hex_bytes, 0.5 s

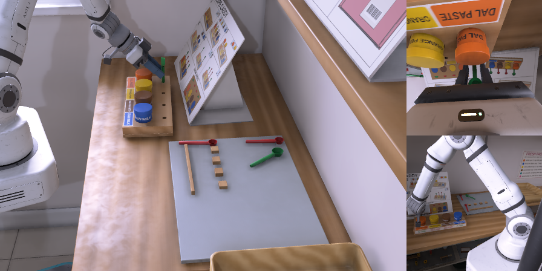R -129 732 1477, 70 71 5, -8 1 100, 26. Camera 1626, 1 55 83, 100 -1 0

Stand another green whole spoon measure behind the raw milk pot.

78C7535FA7F57FE7F8C2B
